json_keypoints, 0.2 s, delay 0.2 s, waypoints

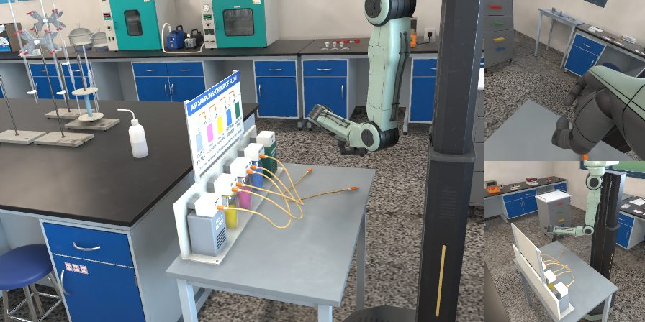R 210 -357 118, -4 -32 -95, -99 -11 8, 13, tips 22 33 128, 23 79 130, 8 52 89, -13 48 80. Base. Camera -12 1462 895, 34 -85 -39, -94 -34 -9
{"arm": {"points": [215.1, -318.7, 231.9, 226.5, -355.4, 117.0, 193.6, -358.9, 119.6], "thumb": [22.0, 33.3, 128.4], "index": [23.1, 79.1, 130.2], "middle": [8.2, 52.1, 89.5], "ring": [-13.3, 48.5, 79.7]}, "base": [0.0, 0.0, 0.000]}

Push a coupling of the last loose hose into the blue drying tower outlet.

{"arm": {"points": [218.3, -317.8, 231.4, 229.4, -354.7, 116.5, 196.0, -358.6, 119.4], "thumb": [22.0, 33.1, 128.4], "index": [23.1, 80.0, 129.8], "middle": [8.2, 52.2, 89.1], "ring": [-13.3, 48.5, 79.8]}, "base": [56.0, 2.6, 0.097]}
